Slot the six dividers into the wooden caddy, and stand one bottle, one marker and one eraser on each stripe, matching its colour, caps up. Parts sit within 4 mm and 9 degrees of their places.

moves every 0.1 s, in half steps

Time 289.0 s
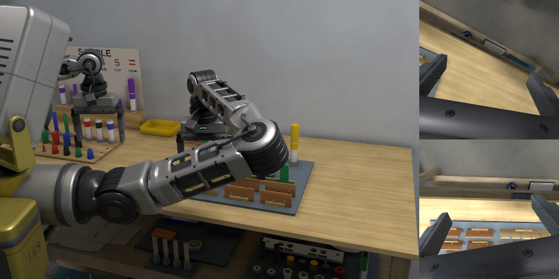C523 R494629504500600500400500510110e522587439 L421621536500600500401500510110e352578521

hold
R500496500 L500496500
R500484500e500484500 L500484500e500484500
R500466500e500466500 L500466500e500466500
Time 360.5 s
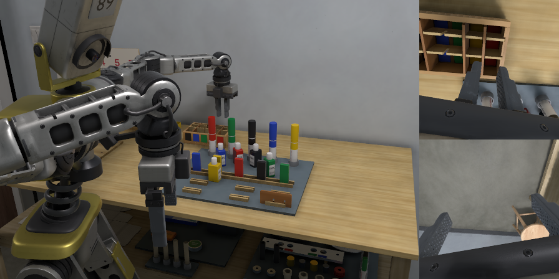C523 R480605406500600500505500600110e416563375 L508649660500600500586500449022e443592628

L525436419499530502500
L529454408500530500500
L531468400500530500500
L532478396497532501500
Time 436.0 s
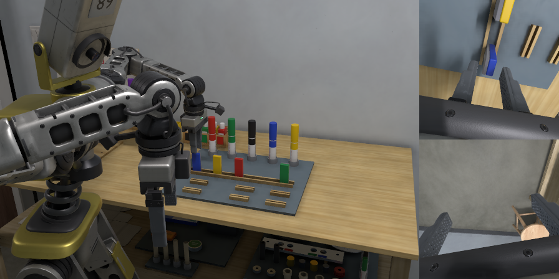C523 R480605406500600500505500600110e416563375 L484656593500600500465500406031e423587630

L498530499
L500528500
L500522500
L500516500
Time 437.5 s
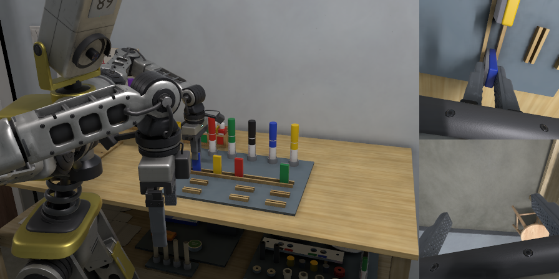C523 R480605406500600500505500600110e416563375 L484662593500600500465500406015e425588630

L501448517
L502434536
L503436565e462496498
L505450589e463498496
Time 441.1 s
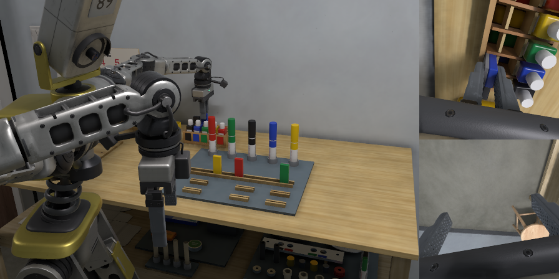C523 R480605406500600500505500600110e416563375 L489660679501600500463500407015e439593629

L500518500
L500512500
hold
hold
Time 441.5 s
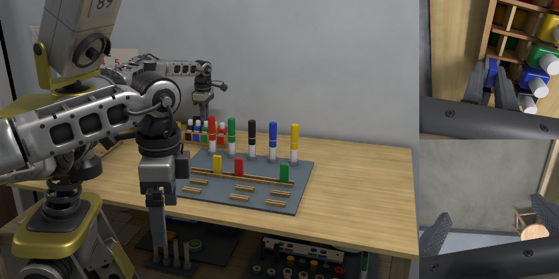C523 R480605406500600500505500600110e416563375 L489663679501600500463500407015e439594628

hold
L500500500500500500510
L500500500500500500509
hold
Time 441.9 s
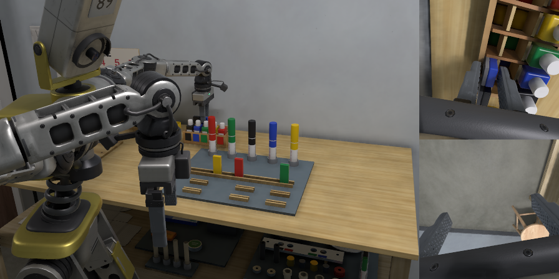C523 R480605406500600500505500600110e416563375 L489663679501600500463500407024e439594628

hold
hold
hold
hold
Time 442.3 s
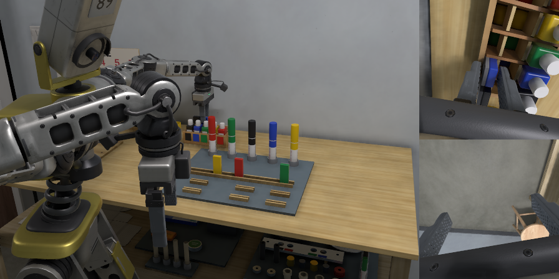C523 R480605406500600500505500600110e416563375 L489662679501600500463500407024e439594628

hold
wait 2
L500486500
L500470500
L499450497
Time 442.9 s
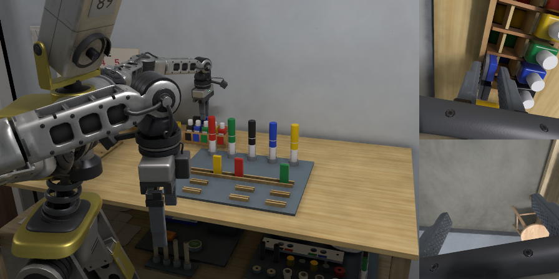C523 R480605406500600500505500600110e416563375 L489658679501600500463500407024e439593629

L504436489500500500504
L517424471
L531422448500500500505
L542434429
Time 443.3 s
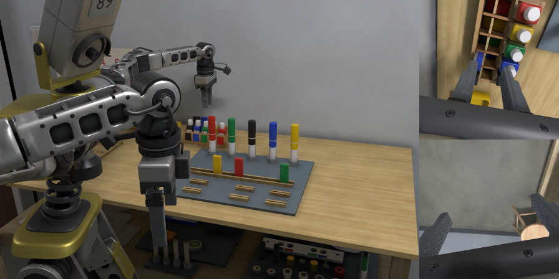C523 R480605406500600500505500600110e416563375 L494642671501600501464501407032e435590629

L547452416
L552468408499498502500
L553476406
L556484405
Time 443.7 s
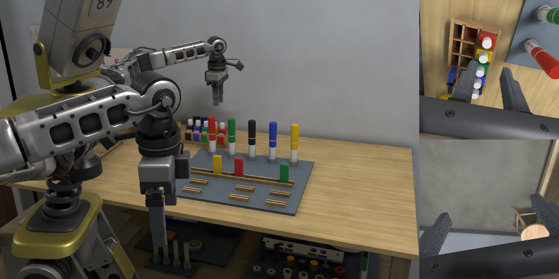C523 R480605406500600500505500600110e416563375 L505635652500600501464501407032e436590629

L556490405
L555496403
L555500403e543506490
L555502403e552506487
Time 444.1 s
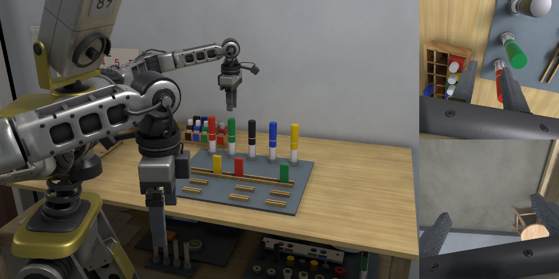C523 R480605406500600500505500600110e416563375 L517634631500600501464501407032e444591627

L557504404e557504483
L556506405e557506478
L554504404e560510473
L554506404e563512468
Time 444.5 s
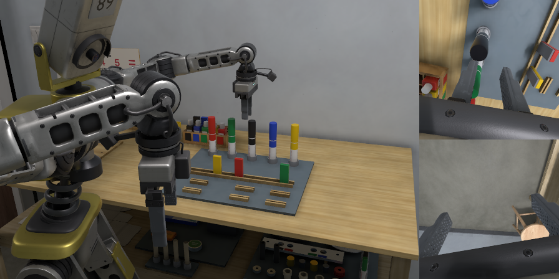C523 R480605406500600500505500600110e416563375 L529635610500600501464501407032e457593623

L554506404
L556506405
L556510405
L554514404
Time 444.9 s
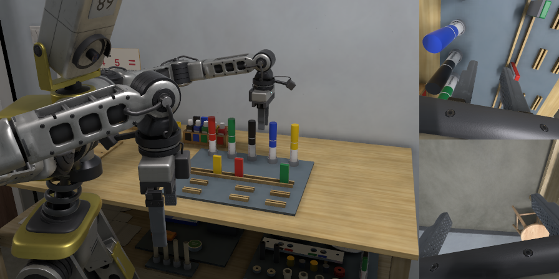C523 R480605406500600500505500600110e416563375 L541637589500600500464500407032e472595613

L553520406498498499500
L551530409
L549542417
L538550436
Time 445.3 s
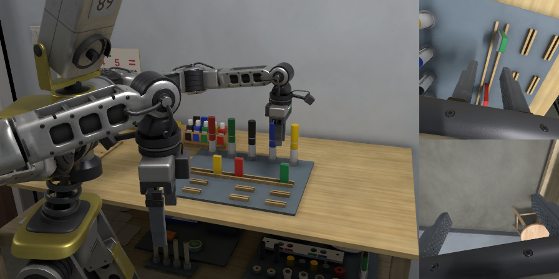C523 R480605406500600500505500600110e416563375 L551643573500600500465500406032e484598600

L525552457
L513542478
L505530491
L501514498
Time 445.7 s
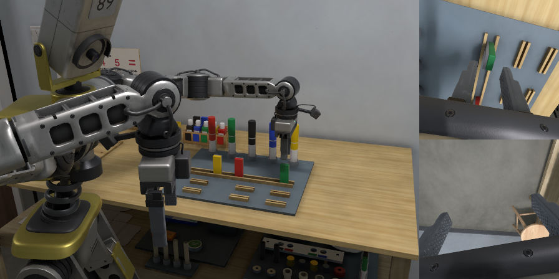C523 R480605406500600500505500600110e416563375 L554653566500600500465500406032e487601594

hold
hold
L499508502
L499518502
L499526502502500501500
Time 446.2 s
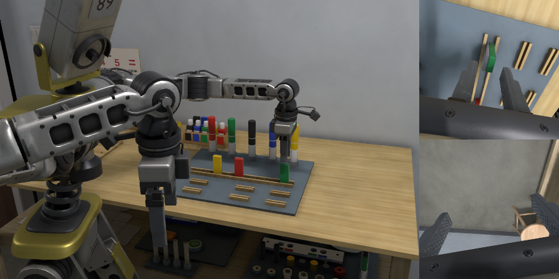C523 R480605406500600500505500600110e416563375 L554654567500600500465500406032e487602594

L500530500
L501530498
L500528500
L500522500
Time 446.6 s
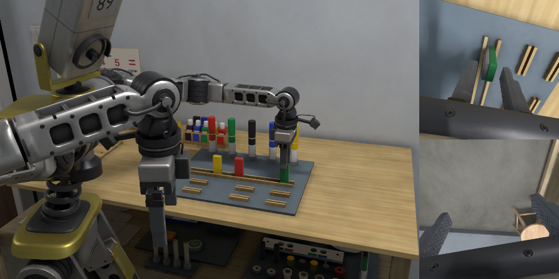C523 R480605406500600500505500600110e416563375 L554661566500600500465500406032e487605593

L500516500
L500510500
L500506500
hold
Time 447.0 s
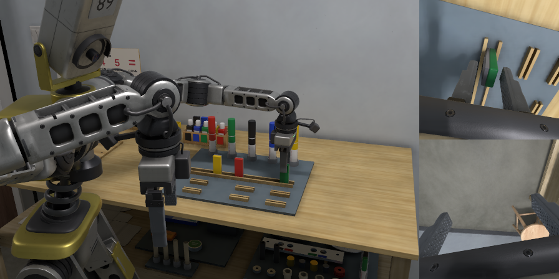C523 R480605406500600500505500600110e416563375 L554663567500600500465500406032e487606593

hold
L500500500500500500476
hold
hold
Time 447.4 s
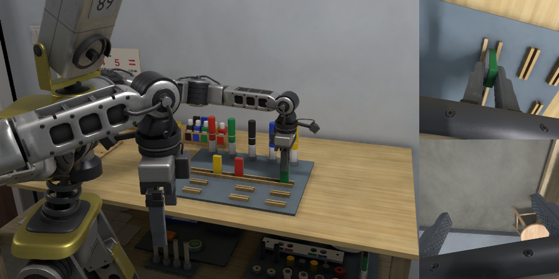C523 R480605406500600500505500600110e416563375 L554663567500600500465500406015e487606593

hold
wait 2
L500486500
L500470500
L499446502
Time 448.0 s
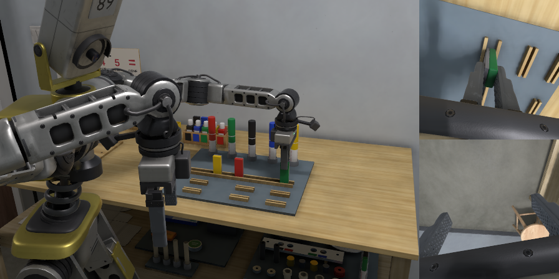C523 R480605406500600500505500600110e416563375 L554661566500600500465500406015e487604593

L497426505
L495408513
L489400522
L481402535
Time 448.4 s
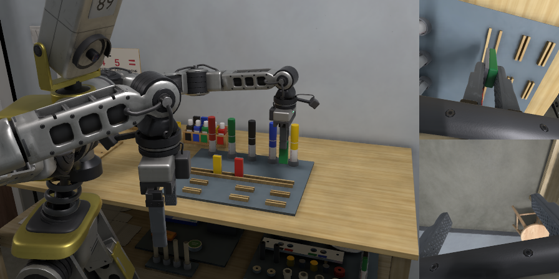C523 R480605406500600500505500600110e416563375 L553642569500600500465501406015e486597596

L473412549
L466426566499502502500
L460440576
L457456584
